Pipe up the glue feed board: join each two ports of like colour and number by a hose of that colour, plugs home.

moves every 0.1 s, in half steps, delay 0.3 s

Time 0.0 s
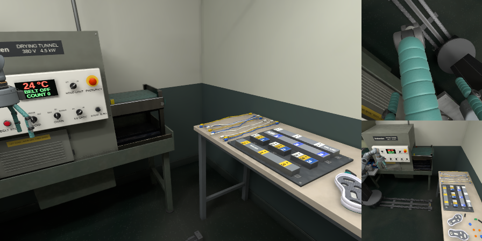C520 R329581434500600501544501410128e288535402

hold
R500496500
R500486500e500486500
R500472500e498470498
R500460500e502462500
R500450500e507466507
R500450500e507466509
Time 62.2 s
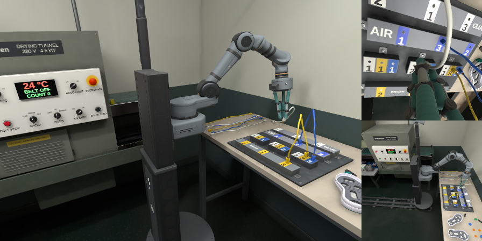C520 R637596503508597476599490491016e577501516

R591528422512514475500
R568540416512514481500
R546552434512512483500
R527556462509508487500e520534476
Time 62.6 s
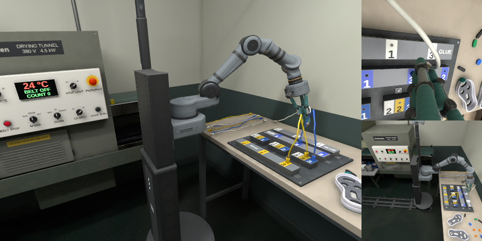C520 R662600494531593482592466480016e584505509

R515546485505504490500e513526491
R508532497501502494500
R502516500500500496500
hold
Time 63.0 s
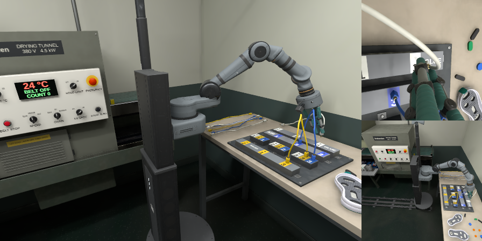C520 R670610481538591486586459470016e591512499

hold
hold
hold
R500514498502500502500
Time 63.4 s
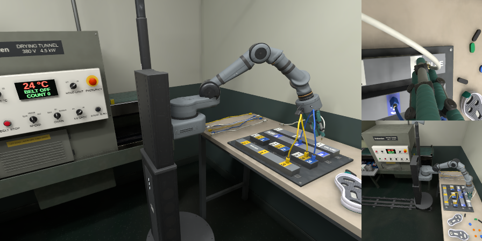C520 R671613481541590486585457470016e592514498

R500526498
R502526498
R500520502502500500500
R500518502
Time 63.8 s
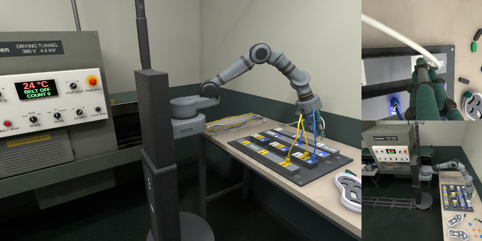C520 R671615481540591487586458470016e592515498

R500520500
R500514500
hold
hold
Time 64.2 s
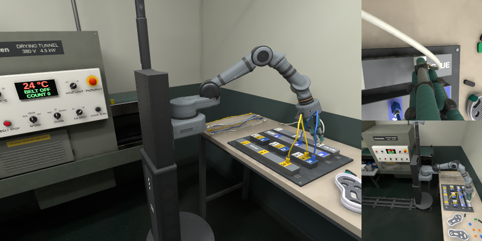C520 R671619481540591488586458469016e594517497

R500522500
R500534500502500504500
R502542500
R502546500
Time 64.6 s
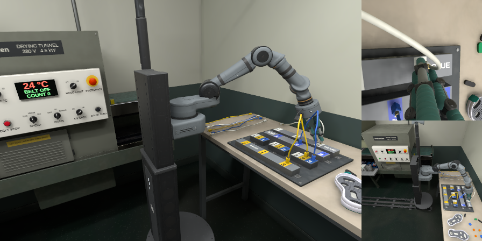C520 R671619481541591488585458470016e594518497

R500546500
R502546500
hold
hold
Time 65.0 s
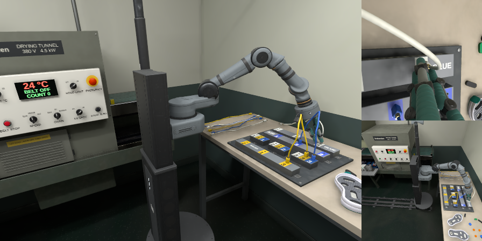C520 R671621481542590487585456470016e595519497

hold
R500520500502500504500
R500502500500500502500
R500498500
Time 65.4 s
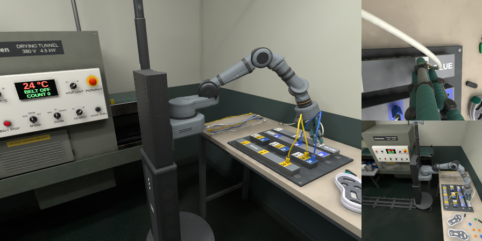C520 R671622481542590487585457470016e596520497

hold
hold
R500498500500500500510
R500498500500500500508
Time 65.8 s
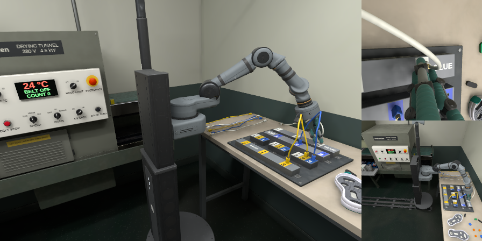C520 R671622481541590487585457470016e595518498

hold
hold
hold
R496492502502500500500
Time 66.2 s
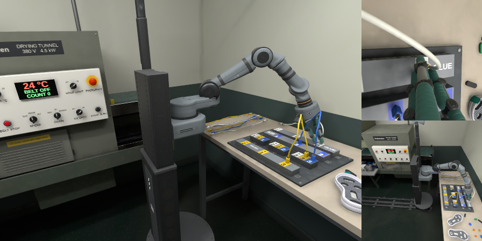C520 R671621481541590487585457470024e595518498

R490480503504502500500
R481460512508504501500
R472444526514508503506
R469446556527518510500
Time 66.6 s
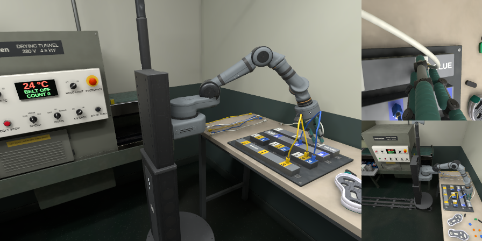C520 R671620481541590488585457470024e594518498

R470460586541526518500
R480488611550530524500
R489514624554532531500
R493522628557530533500
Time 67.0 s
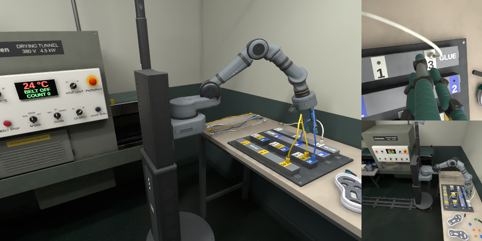C520 R664609490536593498583467455030e589510498

R493516628561528531540
R497510626562528527540
R507508627560532525540
R519512622556536523540
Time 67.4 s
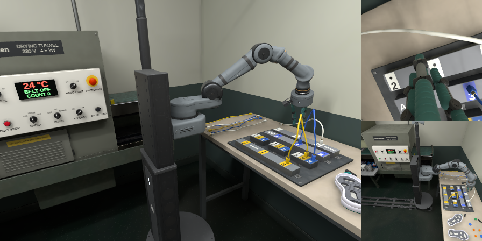C520 R661611515517594528573507432030e594514498

R526514615552538525535
R524520592544532524500
R518526566536526521500
R513526535525516514500
